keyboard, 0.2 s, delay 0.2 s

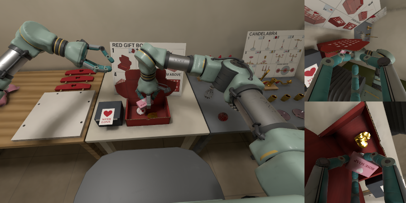R -19 459 405, -2 100 3, -83 0 -55, 42, tips 0 -25 145, 29 15 146, -27 15 146. L -179 286 445, 86 50 9, 38 -76 53, 27, tips 0 22 147, 18 -11 146, -18 -11 146. Base. Camera 561, 0 76 66, 100 0 0

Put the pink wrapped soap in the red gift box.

R> d1 x15
